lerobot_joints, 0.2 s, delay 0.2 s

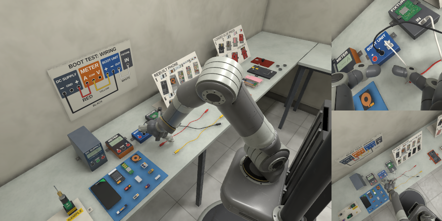R joints -48 28 -47 133 17 -11 148, 612 -32 912, 61 -26 -75, -72 -58 -38, 21, tips 0 -24 158, 30 123 158, 0 21 160, -30 123 158. Torso joints 716. Base. Camera 83 592 1721, 43 -64 -63, -85 -52 -6
{"j1.pos": -48.5, "j2.pos": 28.4, "j3.pos": -46.9, "j4.pos": 132.7, "j5.pos": 17.1, "j6.pos": -10.5, "j7.pos": 148.0, "grip.pos": 14, "thumb_x.pos": 0.0, "thumb_y.pos": -23.8, "thumb_z.pos": 157.9, "index_x.pos": 30.3, "index_y.pos": 123.3, "index_z.pos": 158.4, "middle_x.pos": 0.0, "middle_y.pos": 20.8, "middle_z.pos": 160.3, "ring_x.pos": -30.3, "ring_y.pos": 123.1, "ring_z.pos": 158.0, "t1.pos": 716.3, "forward.pos": 0.0, "left.pos": 0.0, "turn_left.pos": 0.0}

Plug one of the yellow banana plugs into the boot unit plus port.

{"j1.pos": -28.7, "j2.pos": 20.5, "j3.pos": -30.8, "j4.pos": 129.5, "j5.pos": 10.0, "j6.pos": 3.5, "j7.pos": 144.9, "grip.pos": 14, "thumb_x.pos": 0.0, "thumb_y.pos": -23.5, "thumb_z.pos": 158.1, "index_x.pos": 30.3, "index_y.pos": 124.7, "index_z.pos": 157.0, "middle_x.pos": 0.0, "middle_y.pos": 21.2, "middle_z.pos": 160.1, "ring_x.pos": -30.3, "ring_y.pos": 127.2, "ring_z.pos": 154.5, "t1.pos": 716.3, "forward.pos": 0.1, "left.pos": 0.0, "turn_left.pos": 0.0}
